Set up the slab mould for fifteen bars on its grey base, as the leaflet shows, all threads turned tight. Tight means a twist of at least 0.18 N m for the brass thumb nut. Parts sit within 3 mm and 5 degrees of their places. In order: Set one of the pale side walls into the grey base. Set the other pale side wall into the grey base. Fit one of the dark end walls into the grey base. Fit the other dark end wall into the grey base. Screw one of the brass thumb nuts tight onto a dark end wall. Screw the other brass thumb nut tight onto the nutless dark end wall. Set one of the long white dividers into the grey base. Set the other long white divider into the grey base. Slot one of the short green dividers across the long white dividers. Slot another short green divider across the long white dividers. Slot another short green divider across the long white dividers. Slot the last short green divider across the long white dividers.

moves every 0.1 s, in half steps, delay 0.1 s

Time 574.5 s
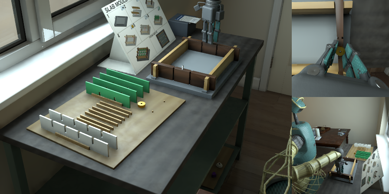C531 R566664643500600500574499568025e656585720

R500498494501602498500
R500498494501604498500
R500498494500604500500e502504501
R500498494500604500500
R500498494500602500500
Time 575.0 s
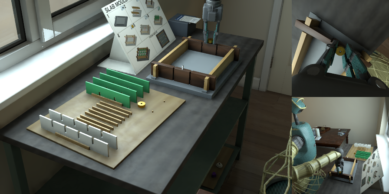C531 R566664643500600501595500468024e657585720

R500498494500602500500
R500498494500604500500e503504503
R500498494500604500500
R500498494502604501500
R498498496502604501500
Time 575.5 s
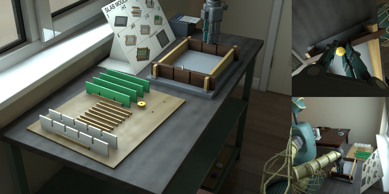C531 R566664643500600500536500407024e657586720

R498498496500602500500e500506500
R498498496500602500500
R498498496501604498500
R498498496501604498500
R498498496503604500500
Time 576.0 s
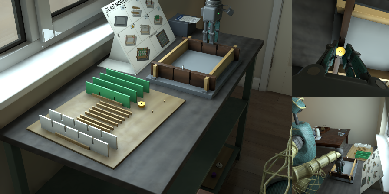C531 R566664643500600500435500424024e657586720

R500498497503604500500e499504502
R500498497500602500500
R500498497500602500500
R500498497500564500510
R500498497500482500509
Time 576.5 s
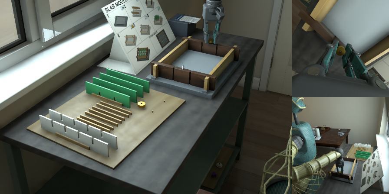C531 R566664643500600501401500511024e657586720

R500498497500420500500
R500500497500400500500e502504501
R500500497500398500500
R500498500500398500500
R500498500500398500500
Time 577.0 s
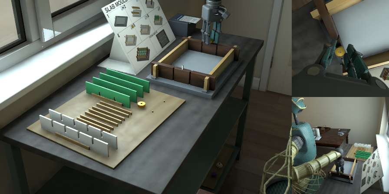C531 R566664642500600501412500453034e656586720

R501500498500398500500
R501500498498398499500e502504501
R500500500498398499500
R500500500500398500500
R498498499499398502500
